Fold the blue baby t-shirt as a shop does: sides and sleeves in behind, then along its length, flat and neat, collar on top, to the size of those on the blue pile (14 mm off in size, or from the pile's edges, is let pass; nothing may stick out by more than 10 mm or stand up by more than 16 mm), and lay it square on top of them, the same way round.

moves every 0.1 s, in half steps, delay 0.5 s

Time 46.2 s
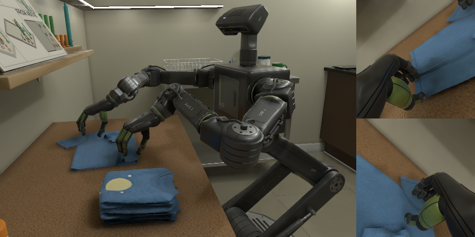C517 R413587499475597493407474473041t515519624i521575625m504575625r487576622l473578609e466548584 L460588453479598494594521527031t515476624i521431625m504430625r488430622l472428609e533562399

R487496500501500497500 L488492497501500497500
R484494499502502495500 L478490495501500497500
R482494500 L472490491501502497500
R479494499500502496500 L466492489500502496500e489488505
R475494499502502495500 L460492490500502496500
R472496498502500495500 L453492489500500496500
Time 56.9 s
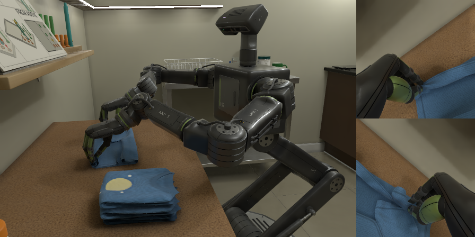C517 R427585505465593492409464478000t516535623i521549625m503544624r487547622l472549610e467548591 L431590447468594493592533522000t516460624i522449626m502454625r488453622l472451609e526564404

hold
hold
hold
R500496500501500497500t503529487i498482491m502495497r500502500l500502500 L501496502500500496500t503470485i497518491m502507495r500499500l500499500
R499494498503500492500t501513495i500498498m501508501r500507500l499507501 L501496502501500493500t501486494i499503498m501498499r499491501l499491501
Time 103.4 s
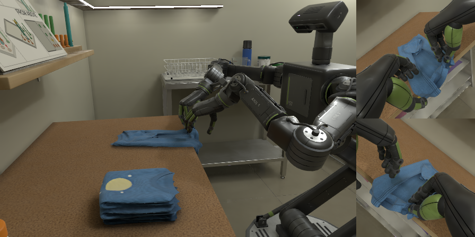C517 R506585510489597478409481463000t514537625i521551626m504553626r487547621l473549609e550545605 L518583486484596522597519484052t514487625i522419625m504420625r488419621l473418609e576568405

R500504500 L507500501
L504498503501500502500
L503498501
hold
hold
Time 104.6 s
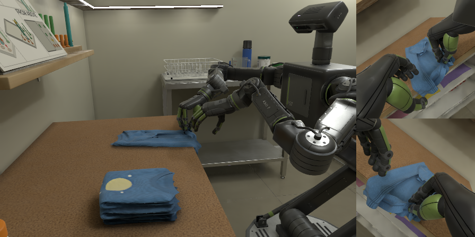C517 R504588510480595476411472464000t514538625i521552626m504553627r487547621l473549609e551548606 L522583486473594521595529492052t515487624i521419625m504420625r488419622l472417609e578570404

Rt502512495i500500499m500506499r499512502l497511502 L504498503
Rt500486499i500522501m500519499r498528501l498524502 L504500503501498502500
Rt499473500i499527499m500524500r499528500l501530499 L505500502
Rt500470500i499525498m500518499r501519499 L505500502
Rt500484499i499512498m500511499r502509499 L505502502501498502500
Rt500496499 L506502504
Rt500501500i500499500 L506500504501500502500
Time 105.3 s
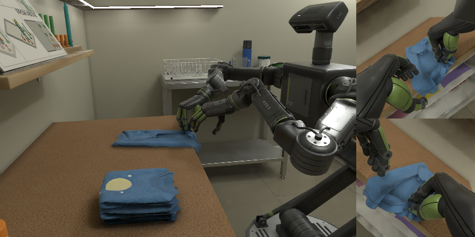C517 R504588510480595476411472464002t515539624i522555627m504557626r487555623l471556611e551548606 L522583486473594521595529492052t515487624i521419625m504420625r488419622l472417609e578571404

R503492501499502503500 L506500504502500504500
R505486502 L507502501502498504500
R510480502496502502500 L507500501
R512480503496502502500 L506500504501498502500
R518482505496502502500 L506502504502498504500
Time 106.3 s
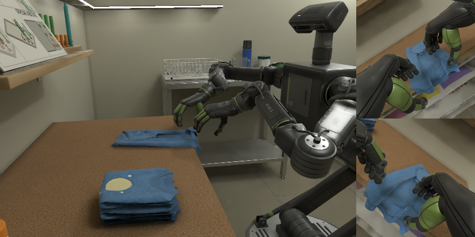C517 R506584511478594474411470467052t515513624i521580625m504580625r488581622l472583609e552547607 L524584488469592522594533496052t515487624i521419625m504420625r488419622l472417609e578573405

R535500508496502502500 L505500502501498502500
R535504508496504502500 L505500502501498502500
R530508508 L505500502
R526510508496502502500 L505500502501500502500
R522510505 L505500502
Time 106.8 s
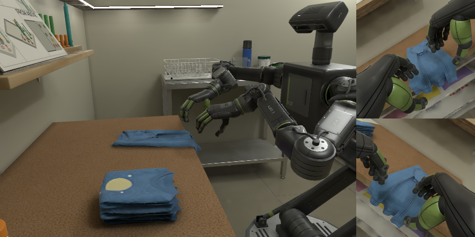C517 R514582513474592471411466470052t515513624i521580625m504580625r488581622l472583609e554548611 L525585488466591522593536497052t515487624i521419625m504420625r488419622l472417609e579575405

R517510503499502503500 L504500503501498502500
R510506502 L503500501
hold
hold
hold
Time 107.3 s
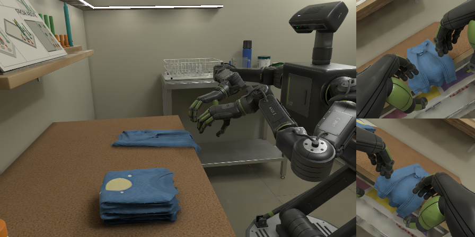C517 R521584515472591469411463474052t515513624i521580625m504580625r488581622l472583609e556550613 L526586489464591523593537498052t515487624i521419625m504420625r488419622l472417609e579576405

R502496499
hold
hold
hold
R495492498t500503500i500498500m500498500r500497500l500497500
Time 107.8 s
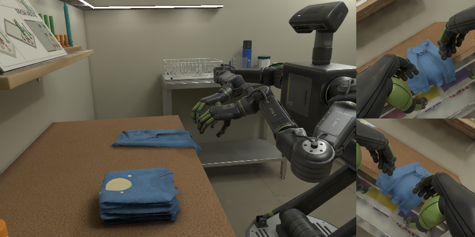C517 R523585515471590469411462475052t515513624i521580625m504580625r488581622l472583609e556552614 L527586489464590523593538499052t515487624i521419625m504420625r488419622l472417609e579576406

R486486498501502502500t500512500i500488500m500488500r500488500l500488500
R478482495t500512500r500488500l500488500
R472480493504504503500t500511500i500489500m500488500r500487500l500488500e490484487
R466480494504504503500t500510500i500491500m500490500r500494500l500495500e490480485
R459480493504504503500t500508500i500496500m500495500r500494500l500495500 L502498499
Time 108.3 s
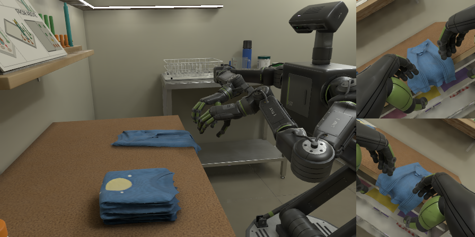C517 R523585515471590469411462475052t515513624i521580625m504580625r488581622l472582609e556552613 L527586489464590523593538499052t515487624i521419625m504420625r488419622l472417609e579576406

R452482492504504503500t500503500i500496500m500496500l500496500
R444480489503506505500t500499500i500499500m500499500
R437484488503506505500t500506498i500496499m500497499
R430486489504504505500t500501500i500501500m501500500
R425488487504504505500t501507498i500497499m500499499
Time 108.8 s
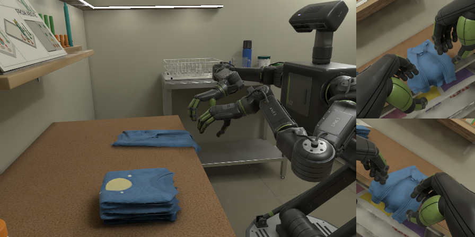C517 R514580514468591472411461477020t515529624i521564625m504564625r488565622l472567609e553548610 L527586489464590523593538499052t515487624i521419625m504420625r488419622l472417609e579576406

R421490487504506505500t501511496i500494498m500497499
R416494487503506505500t501515495i500492498m500496499
R416498487503506505500t501509497
R416502487504506505500t499489504i500506502m500503501
R416504487504506505500i500505502
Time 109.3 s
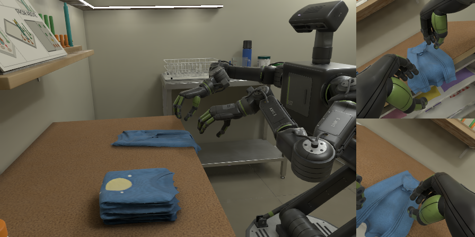C517 R497576511464590477411459479013t515533624i521561625m504561625r488562622l472564609e549546602 L527586489464590523593538499052t515487624i521419625m504420625r488419622l472417609e579576406

R421508487503506505500
R425512487503506505500m500501501
R430518489504506505500
R436520491504506505500
R445522491503504505500
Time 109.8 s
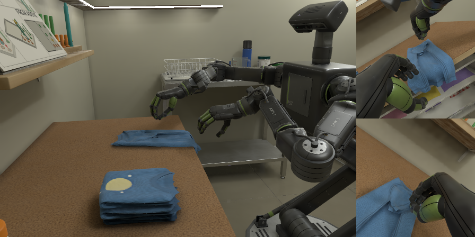C517 R475576508460590481411457482000t516543621i521556624m504558624r488562622l472564609e545546593 L527586489464590523593538499052t515487624i521419625m504420625r488419622l472417609e579576406

R452522492503504505500
R462524494503506505500
R469526495
R476526496504504503500
R481524498504504503500
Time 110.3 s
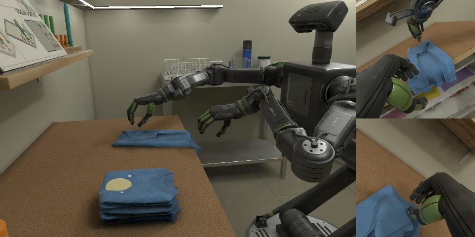C517 R453581504456589488412455485014t515532624i521561625m504561625r488562622l472564609e540549575 L527586489464590523593538499052t515487624i521419625m504420625r488419622l472417609e579576406

R488522499502504504500
R494518501
R500510500501502502500
hold
hold
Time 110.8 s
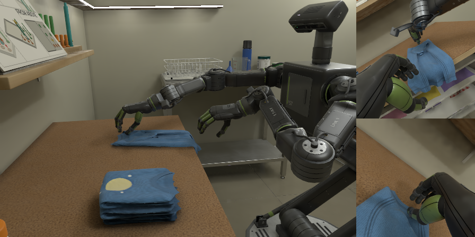C517 R443588503453588492413453487014t515532624i521561625m504561625r488562622l472564609e540553564 L527586489464590523593538499052t515487624i521419625m504420625r488419622l472417609e579576406

R501504502
hold
R499504498500498500500t500498501
R496504495
R495504494500498500500t501497501
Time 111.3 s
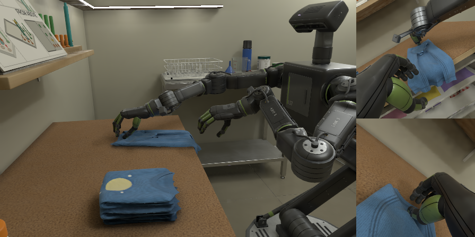C517 R441591503452587494413451489012t515534624i521561625m504561625r488562622l472564609e540554562 L527586489464590523593538499052t515487624i521419625m504420625r488419622l472417609e579576406

R494504492500496500500
R493504490
R492504488500496500500t502496501
R492504488500496500500
R491504486500496500500
R491504486498496501500t503497501
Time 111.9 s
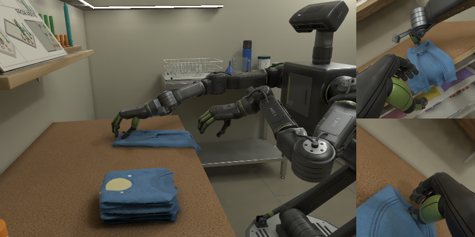C517 R440591501452587493414451487012t514534624i521561625m504561625r488562622l472564609e540554561 L527586489464590523593538499052t515487624i521419625m504420625r488419622l472417609e579576406

R491504486498494501500t503497501
R492504488
R494504487500496500500t503497501
R494504487500496500500
R495504489t504497501
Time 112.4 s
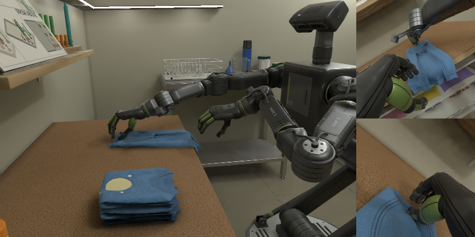C517 R437591498452587491414451484013t514533624i521561625m504561625r488562622l472564609e541555554 L527586489464590523593538499052t515487624i521419625m504420625r488419622l472417609e579576406

R496504491500496500500
R496504491
Rt503496500
hold
hold
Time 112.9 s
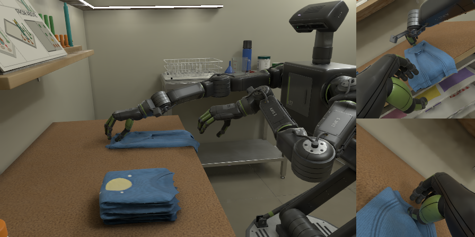C517 R435591495452587490415451481013t514533625i521561625m504561625r488562622l472564609e543555546 L527586489464590523593538499052t515487624i521419625m504420625r488419622l472417609e579576406

hold
Rt502497501
hold
hold
hold
Rt501497502
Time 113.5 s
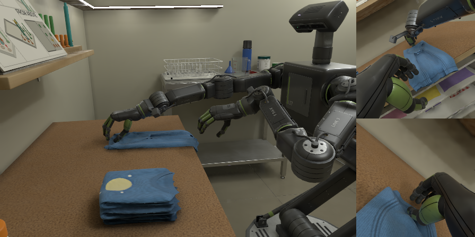C517 R434591494453587489415451479014t516532624i521561625m504561625r488562622l472564609e544556542 L527586489464590523593538499052t515487624i521419625m504420625r488419622l472417609e579576406

hold
Rt501492502i500505500m500504500r500504500l500504500
R503498501499500498500t501486501i500509500m500509500r500508500l500509500
R504490500500500496500t501484500
R507482501499500494500t501484500
R512478503499502494500t500488500
R517474508502502495500t500496500
R522472509501502493500t499505500
R528472511501502493500t499507500
R533474513502502490500t499506500
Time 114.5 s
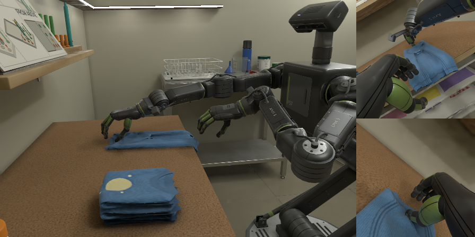C517 R435589494455589489414454479034t516520625i521569625m504570625r488570622l472572609e544554541 L526586489464590523593537499052t515487624i521419625m504420625r488419622l472417609e579576406

R540476514502502490500
R546478513502500490500
R550480516502500490500
R555482518502502490500
R560486518501502488500
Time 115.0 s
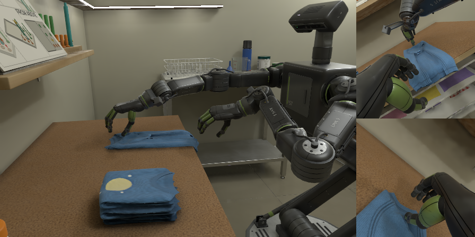C517 R441583496461592491410460481033t515522625i521570625m504570626r488570622l472572609e541549553 L527586489464590523593538499052t515487624i521419625m504420625r488419622l472417609e579576406

R562486519501502488500
R565490520501502488500
R567494519503502488500
R569498518503502488500
R566502517501502488500
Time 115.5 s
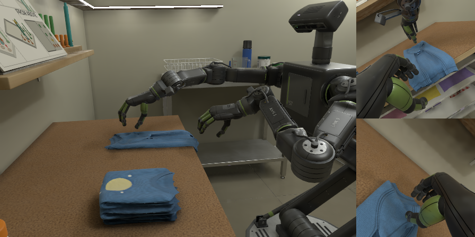C517 R455578500469595493407469482032t515523625i521570625m504570626r488570622l472572609e540544569 L527586489464590523593538499052t515487624i521419625m504420625r488419622l472417609e579576406

R563506517501502488500
R561508516504502489500
R556510515504502489500
R553514515501502488500
R546518513502502490500
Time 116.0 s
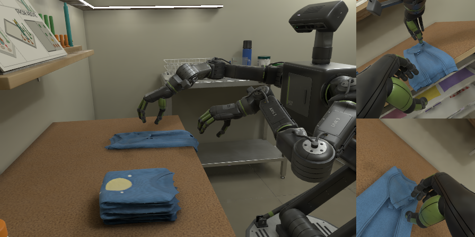C517 R473578505479598495404478484032t515523625i521570625m504570626r488570622l472572609e542540581 L527586489464590523593538499052t515487624i521419625m504420625r488419622l472417609e579576406

R540520510502502490500
R535522508502502490500
R530520508500500491500
R523520507501500493500
R518520505501502493500
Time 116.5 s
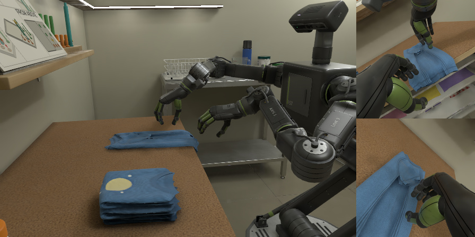C517 R488582509488599498402487485032t515523625i521570625m504570626r488570622l472572609e543540587 L527586489464590523593538499052t515487624i521419625m504420625r488419622l472417609e579576406

R512522503501502493500
R510520502502500495500
R506510499501500497500
R505502496
R504498494
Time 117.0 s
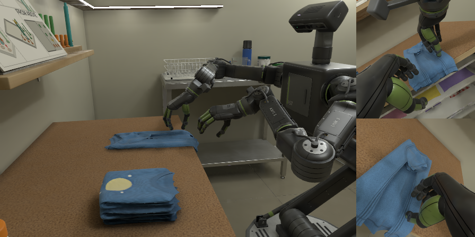C517 R496588511495600499401495486032t515523625i521570625m504570626r488570622l472572609e544542589 L527586489464590523593538499052t515487624i521419625m504420625r488419622l472417609e579576406

R503498492
R503498492
R503498492
R502498490
R502496490
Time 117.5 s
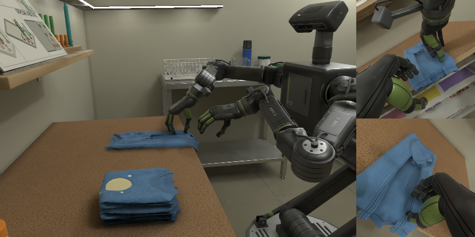C517 R497591511498600500401498487032t515523625i521570625m504570626r488570622l472572609e543543588 L527586489464590523593538499052t515487624i521419625m504420625r488419622l472417609e579576406

R503496492
R503498492
R503498492
R503498492
R503498492
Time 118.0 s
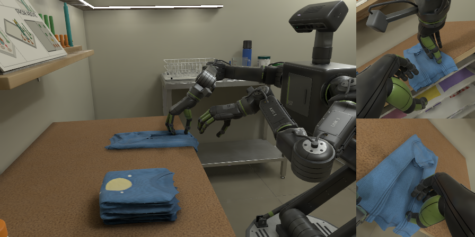C517 R497591508498600500401498487032t515523625i521570625m504570625r488570622l472572609e543543586 L527586489464590523593538499052t515487624i521419625m504420625r488419622l472417609e579576406

R502498495
hold
R502498499
hold
hold
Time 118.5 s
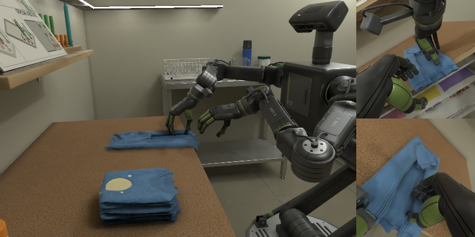C517 R498591506498600500401498487032t515523625i521570625m504570625r488570622l472572609e542543584 L527586489464590523593538499052t515487624i521419625m504420625r488419622l472417609e579576406

hold
R503488501
R503478501
R504474503497498504500
R507476506494496507500
R513476509494494510500
R519474511492494511500
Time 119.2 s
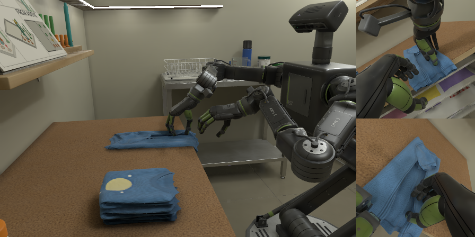C517 R498590505498600500401498487032t515523625i521570625m504570625r488570622l472572609e542543584 L527586489464590523593538499052t515487624i521419625m504420625r488419622l472417609e579576406

R525476515491494513500
R532480516489492514500
R540486519489492514500
R548492522489492514500
R552498522489492514500
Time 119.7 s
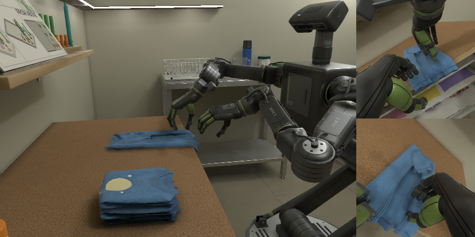C517 R500584507492599495402491483032t515523625i521570625m504570625r488570622l472572609e544541589 L527586489464590523593538499052t515487624i521419625m504420625r488419622l472417609e579576406

R552504522488492512500
R551508520490492511500
R548510517492494511500
R544510513494494510500
R536508510493494508500
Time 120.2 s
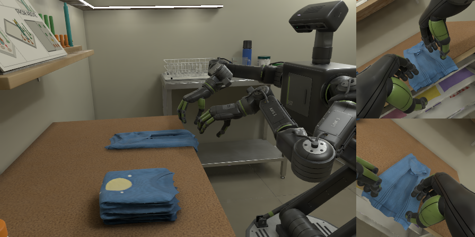C517 R511581511478596483406475478032t515523625i521570625m504570625r488570622l472572609e549543602 L527586489464590523593538499052t515487624i521419625m504420625r488419622l472417609e579576406

R521504508
hold
hold
hold
Lt501492500i500491500m500492500r500492500l502501501
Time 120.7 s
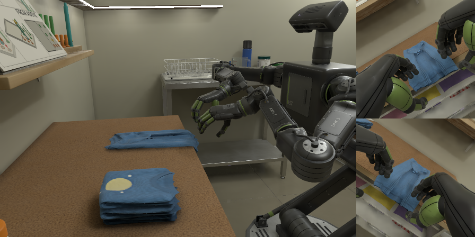C517 R522583515470592473410463475032t515523625i521570625m504570625r488570622l472572609e554549611 L527586489464590523593538499052t515487624i521419625m504420625r488419622l472417609e579576406

R502498499 Lt502483501i499494501m500485501r500485500l502490497
Li500485499m501485501r500485499l500487496
Lt501484500i501485498m501485500r499485498l498488496
Lt501488499i501485497m500485498r499485497l497488495
Li501485496m500485498r499486496l497489495
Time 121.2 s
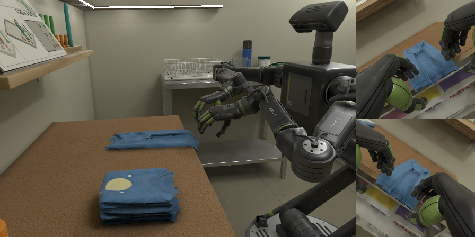C517 R523584516470592473411463474032t515523625i521570625m504570625r488570622l472572609e555549612 L526586489464590523593538499052t515485624i521417626m504418625r488417622l473417609e579576406

Li501486495m500485497r499489497l497489494
Lt500498500i501489496m500487497r500492498l498492495
Li501492497m500489497r500495499l498494496
Lm500492498r500495499
Li500495498m500494498r500496499l499498499
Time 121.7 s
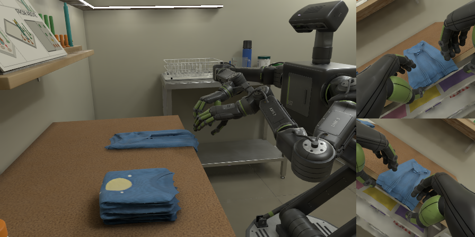C517 R523584516470592473411463474032t515523625i521570625m504570625r488570622l472572609e555549612 L527586489464590523593538499054t517463624i522395623m504392625r487392619l471398603e579576406

Li500495497m500496499r500496499l500498499
Rt501510500i500508500m500509500r500508500l501508500 Lr500496499
Rt501516500i499515501m500512501r501514501l503507500 Li500499499r499496499
Ri499515501m500515503r501515501l503513498 Li500497498
Ri500515499m500515501r500515500l500513497
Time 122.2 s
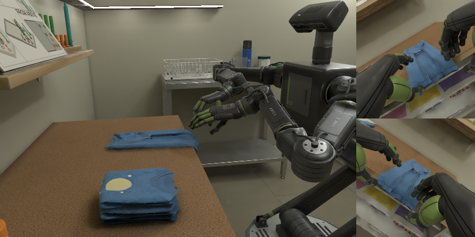C517 R523584516470592473411463474032t515523625i521570625m504570625r488570622l472572609e555549612 L527586489464590523593538499068t517461624i523381618m504376621r486381616l468388597e579576406

Ri501515498m500515500r499515499l498512497
Ri501515498m500515500r499515498l497512496
Ri501515497m500515499r499515497l497512496
Ri501514496m500515498r499515496l498512495
Ri501514495m500515497r499514496l498510495 Lt500499500
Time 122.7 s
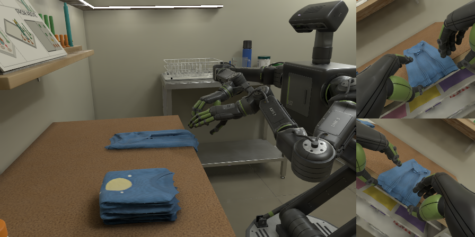C517 R523584516470592473411463474034t516538625i520587626m504587628r488587623l474586608e555549612 L527586489464590523593538499069t517461624i523380618m504373620r485376615l468387596e579576406

Ri501511496m500515496r499510497l498508495
Ri501507497m500514495r499507498
Ri501506497m500510496r500506498l499503498
Ri500505498r500505498
Rr500505499l500501500
